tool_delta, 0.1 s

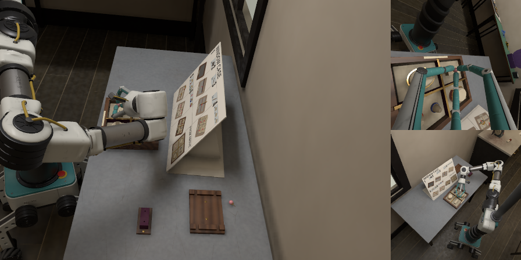R -176 797 948, -45 60 66, 58 -36 73, 8, tips 0 -11 199, 8 5 199, -10 6 199. Base. Camera 1707, 8 68 73, 99 -12 0

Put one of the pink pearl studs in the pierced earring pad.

R494508521483501512492t500506498i493497497m508495497 B500500500
